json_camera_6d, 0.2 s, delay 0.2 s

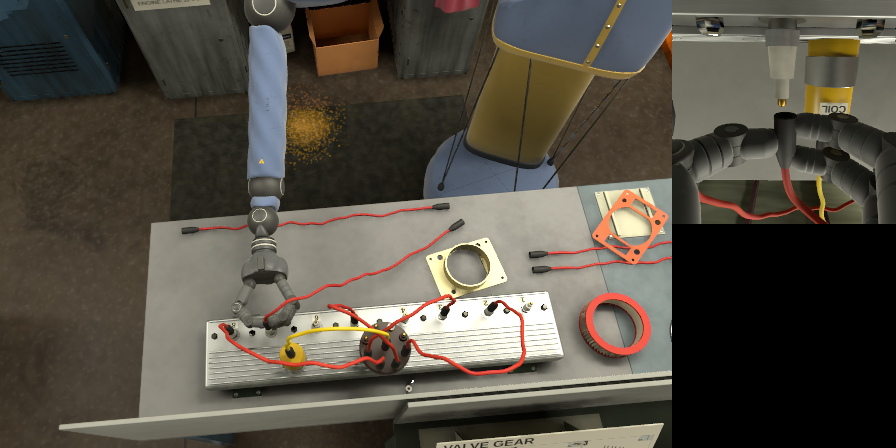R -155 232 1217, 9 90 -42, 99 -11 -4, 9, tips 0 -15 156, 15 16 159, -15 16 159. Base. Camera 1350, -3 -41 -91
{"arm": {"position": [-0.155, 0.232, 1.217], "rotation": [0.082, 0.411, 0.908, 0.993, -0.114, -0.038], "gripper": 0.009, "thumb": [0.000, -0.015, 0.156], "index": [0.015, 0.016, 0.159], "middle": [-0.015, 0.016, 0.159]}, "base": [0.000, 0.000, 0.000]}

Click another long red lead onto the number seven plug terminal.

{"arm": {"position": [-0.155, 0.232, 1.219], "rotation": [0.082, 0.409, 0.909, 0.993, -0.113, -0.039], "gripper": 0.000, "thumb": [0.000, 0.003, 0.144], "index": [0.015, -0.003, 0.149], "middle": [-0.015, -0.003, 0.148]}, "base": [0.000, 0.000, 0.000]}
